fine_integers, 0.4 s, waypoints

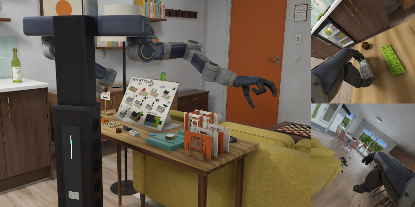R 79 -727 282, 0 -57 -82, 0 -82 57, 78, tips 15 0 124, 24 93 125, 6 93 125, -10 40 66, -22 39 59. L 563 317 22, 0 0 -100, -17 -98 0, 65, tips 15 -9 125, 24 -89 126, 6 -89 125, -10 -40 65, -21 -39 59. Base. Camera -1266 -660 523, 94 27 -20, 27 -96 0
7857,-72739,28221,25351,-12,-12,7817,1542,1,12430,2360,9315,12515,595,9320,12502,-959,4012,6564,-2152,3929,5924,56347,31662,2150,-31271,2728,-12,6486,1536,-877,12457,2361,-8870,12551,598,-8858,12533,-990,-4030,6497,-2101,-3913,5871,0,0,0

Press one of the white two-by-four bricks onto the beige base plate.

7865,-72729,28219,25353,-11,-12,7818,1548,8,12432,2358,9330,12513,592,9335,12503,-963,4067,6549,-2132,3926,5899,56315,31659,2108,-31280,2732,-15,6386,1526,-589,12474,2361,-8470,12551,549,-8779,12537,-990,-4103,6593,-2093,-3907,6023,-2,-4,-2
